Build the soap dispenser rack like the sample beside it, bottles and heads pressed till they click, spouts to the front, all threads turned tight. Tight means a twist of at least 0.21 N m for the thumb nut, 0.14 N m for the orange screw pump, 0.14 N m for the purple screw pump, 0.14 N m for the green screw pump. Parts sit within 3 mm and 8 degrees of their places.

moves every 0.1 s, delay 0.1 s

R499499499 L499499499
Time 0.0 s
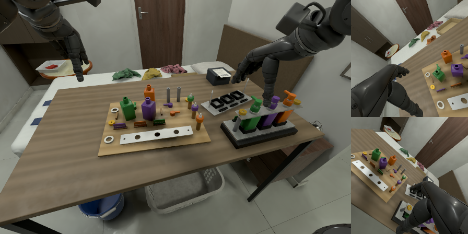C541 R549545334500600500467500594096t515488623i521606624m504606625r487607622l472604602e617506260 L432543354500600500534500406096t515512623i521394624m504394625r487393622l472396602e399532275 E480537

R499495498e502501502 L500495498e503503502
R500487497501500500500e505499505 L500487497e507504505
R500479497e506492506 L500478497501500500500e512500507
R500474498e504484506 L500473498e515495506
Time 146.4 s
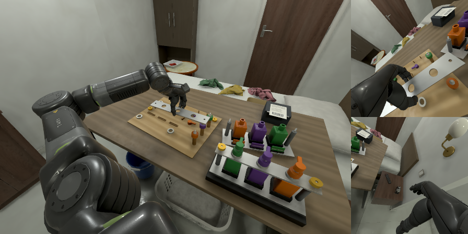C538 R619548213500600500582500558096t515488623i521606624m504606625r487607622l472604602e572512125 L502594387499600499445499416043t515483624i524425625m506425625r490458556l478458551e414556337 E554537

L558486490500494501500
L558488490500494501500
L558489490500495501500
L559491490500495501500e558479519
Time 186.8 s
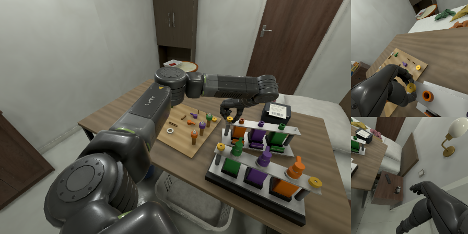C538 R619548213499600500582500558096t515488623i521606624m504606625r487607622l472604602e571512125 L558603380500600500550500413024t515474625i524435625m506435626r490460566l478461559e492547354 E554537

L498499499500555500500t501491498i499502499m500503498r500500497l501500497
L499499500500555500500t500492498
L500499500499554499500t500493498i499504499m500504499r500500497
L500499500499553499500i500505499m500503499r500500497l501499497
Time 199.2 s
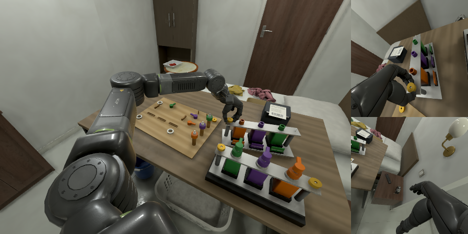C538 R619549213499600500582500558096t515488623i521606624m504606625r487607622l472604602e572512125 L558604380500600500401500485022t515471625i524434626m507435625r491460560l479460554e460552358 E554537

Lt500503500i500498500m500498500
Lt500504500i500496500m500496500
Li500496500m500497500r500500501l500500501
Li500498500r500500502l500500502
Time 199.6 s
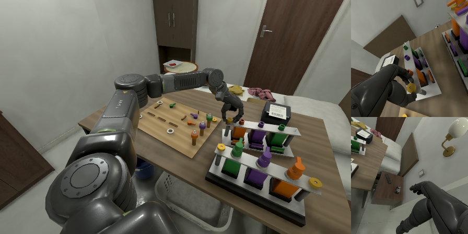C538 R619548213500600500582500558096t515488623i521606624m504606625r487607622l472604602e572512125 L558604380501600500400501507028t515475625i524431626m507432625r491460561l478461555e462553358 E554537

L500500500500492501500t500500499i500500499l500500503
L500500500500477501500i500501499r500500502
L500499500500464500500t500499500r500500502
L500499499500459500500i500501500l501500502
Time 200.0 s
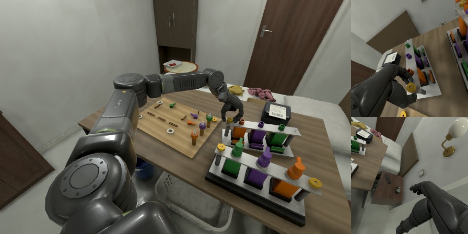C538 R619548213500600500582500558096t515488623i521606624m504606625r487607622l472604602e572512125 L558604380499600500400499493031t515476624i524430625m507430625r491460563l478461558e461552358 E554537

L500498499500458500500r499500502
L500499500500457500500
L501499500500453500500
L501499500501450500500
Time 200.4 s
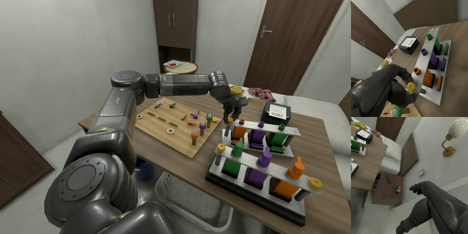C538 R619548213500600500582500558096t515488623i521606624m504606625r487607622l472604602e572512125 L558604380499600499420499439030t515475624i524431625m507430625r490460566l479461560e461550358 E554537

L501499500501447500500
L501500500500445500500
L501500500500445500500e550497496
L500500500500445501500t500497500i500503500m500504500
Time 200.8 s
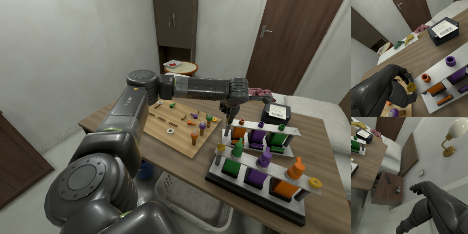C538 R619548213500600500582500558096t515488623i521606624m504606625r487607622l472604602e572512125 L558604380501600500481500402030t515475624i524431625m507430625r490460566l479461560e474551358 E554537

L499499500500445501500t500495500i500505500m500505500
L499499499499455501500t500495500i500505500m500505500e543498489
L500499499500492501500t501500500i500505500m500505500
L499499500500530500500i500501500m500505500e477489506
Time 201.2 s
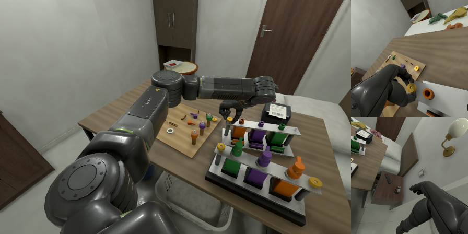C538 R619548213500600500582500558096t515488623i521606624m504606625r487607622l472604602e571512125 L558604380500600500551500414023t514473625i524435625m507435625r490460566l479461560e492550354 E554537

L498501500499550500500t500495499i499501500m500502499
L498500499499555500500t500490498i499503499m500502498r500500497l500500498
L499499499500555500500t499492498i500502499m500500499
L500499499500554500500t499494499i500504499r500500497l501500497
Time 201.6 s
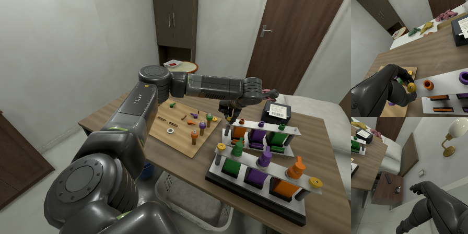C538 R619548213500600500582500558096t515488623i521606624m504606625r487607622l472604602e572512125 L558604380500600500497500400021t515472625i524435626m507436625r490460565l479461559e479547357 E554537

L500499500499553500500m500502499r500500497
L500499500499552499500t500494499i499506499m500504499l501499498
L500499500499548499500r500500497l500500498
L500499500500544499500l500500498
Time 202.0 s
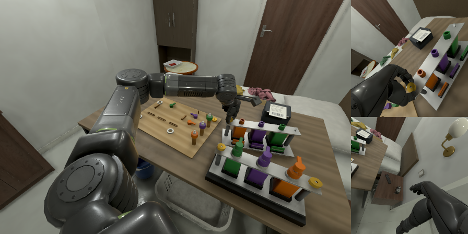C538 R619548213500600500582500558096t515488623i521606624m504606625r487607622l472604602e572512125 L558604380499600500430499429021t515471625i524435626m507436625r490460562l479461556e462550358 E554537

L500499499500542499500r500499498l500500498
L500499499499540500500
L500499499499539500500t500495499i499504499m500502499r500499499l500499499e510504501
L500499499500518499500t500498499i500502499m500501499
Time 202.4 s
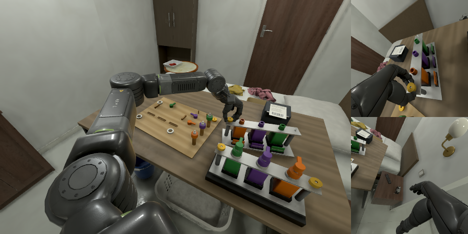C538 R619548213500600500582500558096t515488623i521606624m504606625r487607622l472604602e572512125 L558604380500600500402500481021t514471625i524435626m507436625r490459559l479460554e460552357 E554537

L499499499500488500500t500501500i500499500m500499500r500501501l500500501
L499499499500467500500r500501501
L499499499501460500500t501501500i500498500m500498500
L500499499501458500500t501502500i500497500m500498500
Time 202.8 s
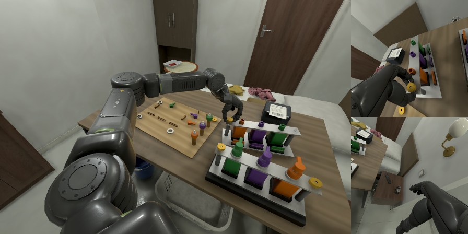C538 R619548213500600500582500558096t515488623i521606624m504606625r487607622l472604602e572512125 L558604380500600499403499477023t514473625i524434626m507434626r490460560l478460554e459551357 E554537

L500499500500456500500t500504500i500496500m500497500
L501499500500452500500m500497500
L501499500500448500500i500498500
L501499500500447500500m500499500r500500502l500500501e541495500
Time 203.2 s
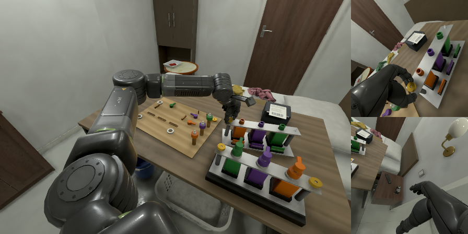C538 R619548213500600500582500558096t515488623i521606624m504606625r487607622l472604602e572512125 L558604380500600500434499425030t514476625i524430626m507431626r490460560l478460554e463550358 E554537

L501500500500446500500t501500500m500501500l500500502
L500499500500445501500i500501500r500500502
L500501500500445501500t501494500i500506500m500505500r500500505l501501504
L500500500500445501500t500494500i500507500m500506500e552501489
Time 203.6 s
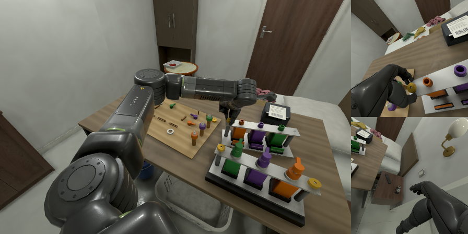C538 R619549213500600500582500558096t515488623i521606624m504606625r487607622l472604602e572512125 L558604380501600500504500400032t515476625i524430626m507430626r490460562l478460556e480550357 E554537

L500500499500461501500t500494500i500507500m500506500e536492490
L499499500500500501500t500500499i500507499m500506499
L499499500500536500500t501498499i499503499m499503499
L498499499499552500500t501493498i499503499m499504498r500499499l500500499
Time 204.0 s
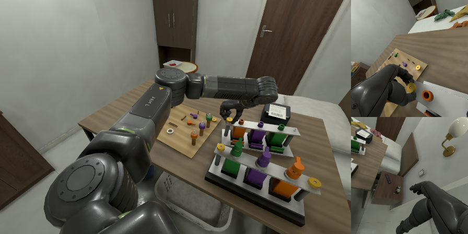C538 R619549213499600500582501558096t515488623i521606624m504606625r487607622l472604602e571512125 L558604381500600500548500412022t515473625i524437626m507435626r490460566l479461559e491548355 E554537

L498499499499554500500t499490498r500500497l501500497
L499499499499555500500i499504498
L499499499500555499500t498492498r500500497l501499497
L499499500500554499500t498493498m500504498r500500497l500500498e458501500
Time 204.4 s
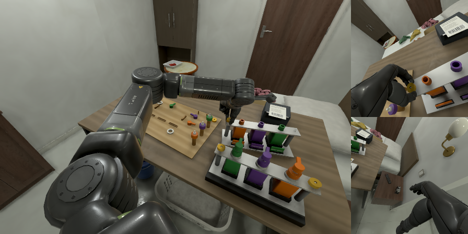C538 R619549213500600500582500558096t515488623i521606624m504606625r487607622l472604602e572512125 L559604380499600500485500401021t517472624i524437626m506436626r490460564l479461557e473549358 E554537

L499499500500552499500i499505499r500500497l500500498
L499499500500548499500t498494498r500500497l500499498
L499499500499544499500
L499499501499542500500
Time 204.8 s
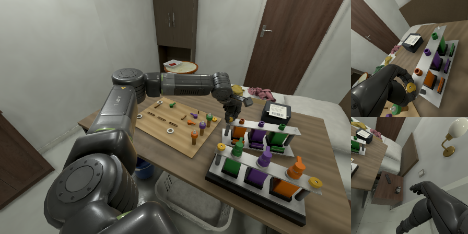C538 R619548213500600500582500558096t515488623i521606624m504606625r487607622l472604602e571512125 L558604380499600500417500444021t516471624i524436625m506435625r490460560l479461554e460549358 E554537

L499499501500541500500t498494499i500505499r500499499l500499499
L500499500500537499500t498495499i500504499m500504499
L499499500499512499500t499498500i500501500m500501500
L499499500499483499500t500500499i499499500m500499500r500501501l500501501
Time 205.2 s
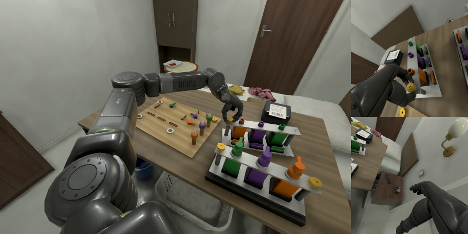C538 R619548213500600500582500558096t515488623i521606624m504606625r487607622l472604602e571512125 L558604380499600501400499496021t515472624i524437626m506436625r490459559l479459553e461552358 E554537

L499499500500464500500t500501500i499498500m500498500
L499499500500459500500t501502500i500498500m500498500
L500499501500458500500t501503500i500498500
L500500501500456500500i500498500m500499500
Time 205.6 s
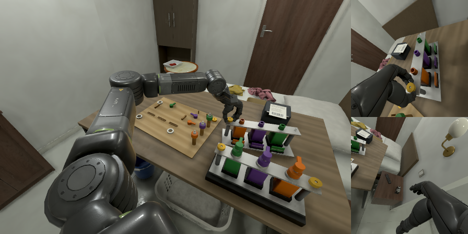C538 R619548213500600500582500558096t515488623i521606624m504606625r487607622l472604602e572512125 L558604380500600500408500460025t515473624i524434626m506432626r491460560l478460554e459550358 E554537

L501500500500451500500t500501500
L501499500500448500500m500499500
L501499500500447500500m500499499
L501499500500445501500i500499499
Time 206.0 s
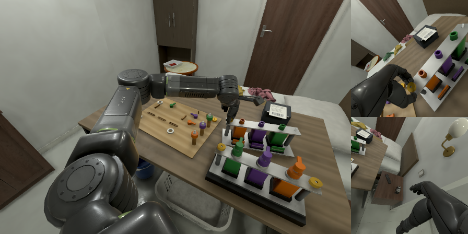C538 R619548213500600500582500558096t515488623i521606624m504606625r487607622l472604602e572512125 L558604380500600499452500412028t516475624i524432626m506432626r491460560l478460554e467550358 E554537

L501500500500445501500m500499500r500500502l500500502e550499495
L500500500500445501500t500496500i500506500m500504500r500500507l501501506
L500499499500445501500i500504500e551501488
L500499498500468501500t500501500i500504500m500505500e532492491
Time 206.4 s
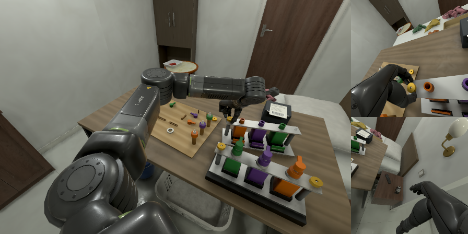C538 R619547212500600500582500558096t515488623i521606624m504606625r487607622l472604602e571511125 L558603380500600500526500404028t515474624i524432625m506431625r491460562l478461556e485549356 E554537

L500500499500509500500i500505500m500505500l500500501
L499500500499541500500t500499500i500501500m501500500
L498499500499553500500t500494499i499502499m500501499r499499499l500500499
L499499499499554500500t500492499i499503499m500502499r500500497l500500497
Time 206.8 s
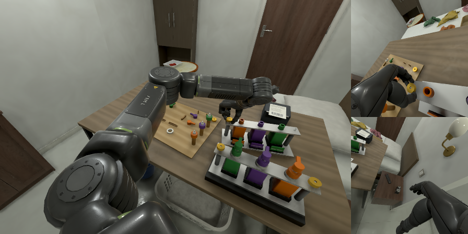C538 R619548213499600500582501558096t515488623i521606624m504606625r487607622l472604602e571512125 L558604380500600500528500404024t515474624i524436626m506436626r491460566l479461560e486548356 E554537

L499499499500554500500r500500497l501500497
L499500500500554499500i500504499m500503499r500500497
L499500500499553499500t499494499i500505499m500504499r500500497l501499497e462503500
L499499500499550499500r500500497
